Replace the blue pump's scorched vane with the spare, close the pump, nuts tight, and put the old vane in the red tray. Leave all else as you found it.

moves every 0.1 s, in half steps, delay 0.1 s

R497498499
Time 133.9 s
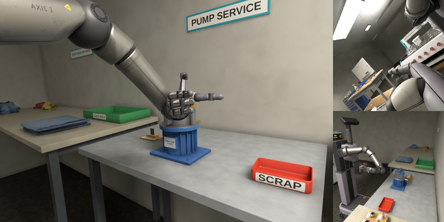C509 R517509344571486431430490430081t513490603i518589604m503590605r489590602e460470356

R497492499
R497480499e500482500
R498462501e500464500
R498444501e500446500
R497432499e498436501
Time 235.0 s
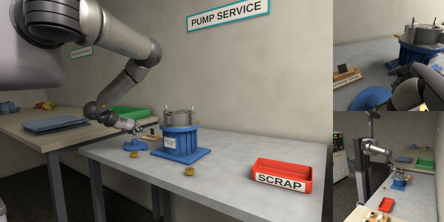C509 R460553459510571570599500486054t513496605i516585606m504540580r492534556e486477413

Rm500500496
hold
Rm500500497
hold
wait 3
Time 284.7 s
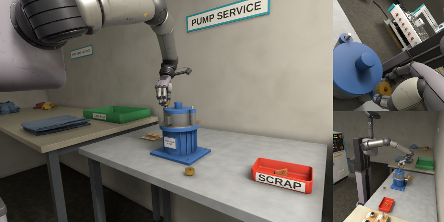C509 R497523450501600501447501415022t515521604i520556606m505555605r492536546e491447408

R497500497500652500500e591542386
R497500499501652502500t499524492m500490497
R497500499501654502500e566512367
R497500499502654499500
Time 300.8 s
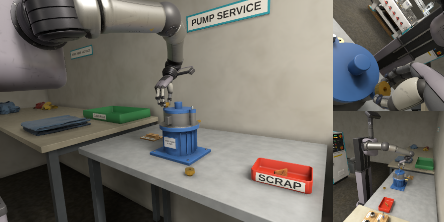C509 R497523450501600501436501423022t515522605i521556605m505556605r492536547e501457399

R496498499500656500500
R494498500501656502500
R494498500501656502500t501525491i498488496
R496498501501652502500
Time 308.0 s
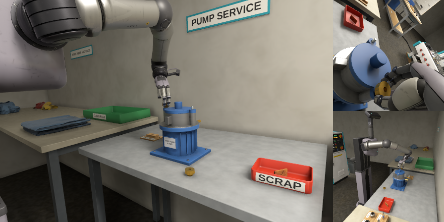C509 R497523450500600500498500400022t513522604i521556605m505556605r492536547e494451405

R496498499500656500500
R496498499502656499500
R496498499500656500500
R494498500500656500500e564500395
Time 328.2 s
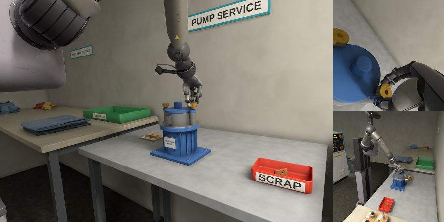C509 R521522430499600500559500581022t512520604i520552605m506556605r492536547e499419366

R501500502500586500500
R501498502499612498500
R503498501499632498500e464502594
R502498499499644498500
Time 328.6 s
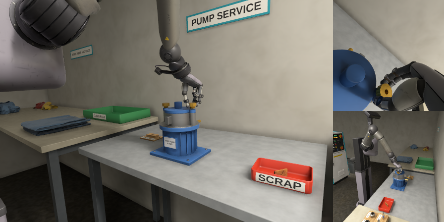C509 R521522431499600500588501548022t513520604i520552605m505556605r492536547e495418375

R501500497500648500500
R499500498500650500500
R497500499500650500500
R497498497500652500500
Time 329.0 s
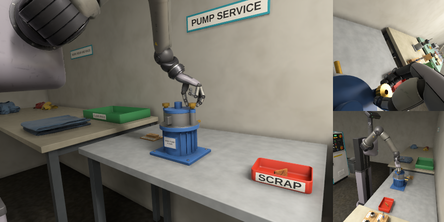C509 R522522430500600501598500478022t513520604i520552605m505556605r492536547e491422389

R495500497500652500500
R495500497501650502500
R493500498501650502500
R493498498501650502500
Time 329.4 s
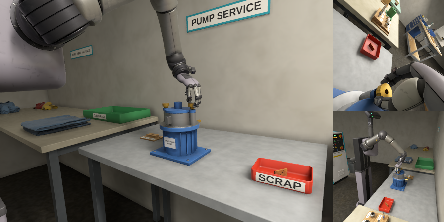C509 R522522430501600501536500407022t513520604i520553605m505556605r492536547e494432396

R491500499501650502500e543564484
R492500501500650500500e556566454
R492500501500650500500e566564426
R492500501501650502500e571564401
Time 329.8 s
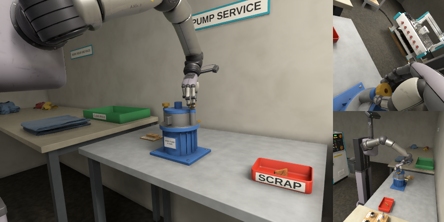C509 R522522429500600501462501407022t514520604i520554606m505556605r492536547e501442394

R492500501501650502500e563554378
R492500501500650500500e554544369
R492500501500652500500t499524492i499488496
R490500503500652500500e523510360
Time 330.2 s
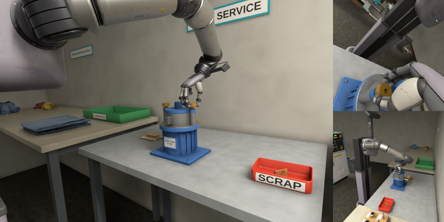C509 R521523429500600500402500479022t515520604i520553605m505555605r492536547e511451377

R491500505500652500500e509498360
R493500504500652500500i498491497e498494366
R493500504502648499500e487478384
R493500504504632499500e483468415
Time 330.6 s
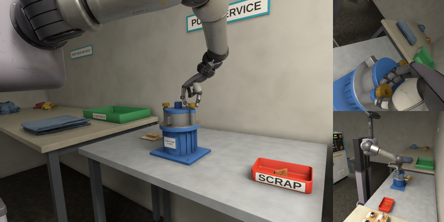C509 R521522429501600499414501552022t512520604i521552605m505555605r492536547e514452355

R494500506504606501500e483462447
R495500504504568501500t506524492m499488495
hold
R494500502502512499500
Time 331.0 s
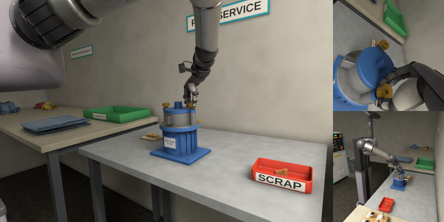C509 R521522429500600499470501595022t510520604i521552605m505556605r492536547e512446344

hold
hold
hold
R498500501499496498500t503513497i499495499m500494498
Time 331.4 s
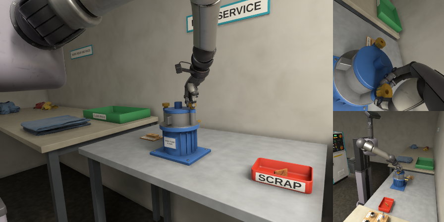C509 R521522430499600500480500598022t511520604i521552605m504556605r492536547e511445343

R501500502499490498500t500499500i500499500m500499500
R501500502501472497500t500498500i500501500m500501500
R501500502501450497500t500498500i500502500m500503500
R500500500502416499500t500497500i500504500m500504500
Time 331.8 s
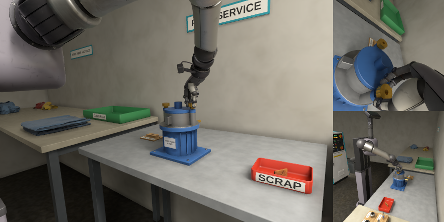C509 R521522430500600500471500596026t512517604i521553606m504557605r492536547e512447344

R500498500500386500500t500495500i500510500m500507500r500499502
R496498501501364502500t500497500i499510499m501505500r500499504
R495496504503356501500t501499500r500498505
R495496504503354501500t501501500i499502500m501501500r500499505
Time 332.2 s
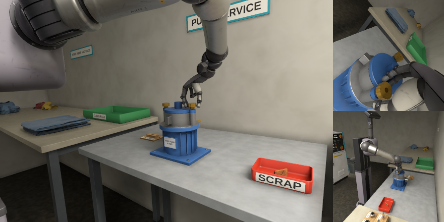C509 R522523429500600499420501560037t512514604i521563605m504563605r492535550e514452353

R496496501503354501500m501500500r500499504
R496496499501354502500r500500503
R496496499500354500500
R496496499500356500500
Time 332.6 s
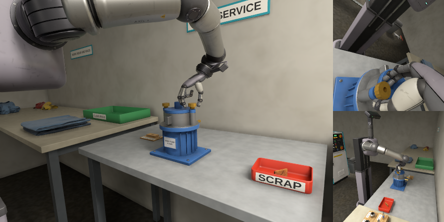C509 R521523430500600501402500481037t512515604i520564605m505564605r492534555e513455373

R497496499500356500500r500500501
R497498499498356501500
R499496498497354499500
R498498501499354498500
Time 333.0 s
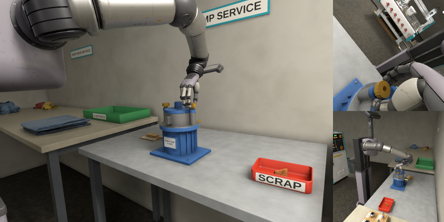C509 R521523430500600501439501421037t512515604i520564605m505564605r492534555e509455385

R498498501500356500500
R498498501500356500500
R499496498498356501500
R497496499500356500500
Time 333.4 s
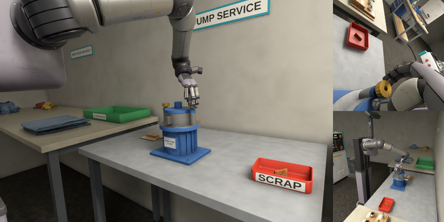C509 R521523430500600501518501402037t512515604i520564605m505564605r492534556e507449386

R497498499500356500500
R496498499500356500500
R496498499500356500500
R496498501500356500500
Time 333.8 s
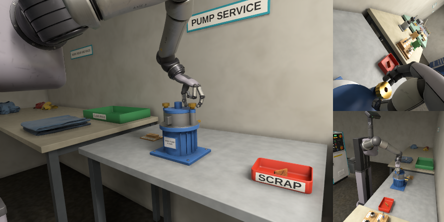C509 R522522430500600501585501447037t512515604i520564605m505564605r492534556e509442376

R496498501500354500500
R496498501500354500500e509512373
R496498499500358500500
R496498499501374497500
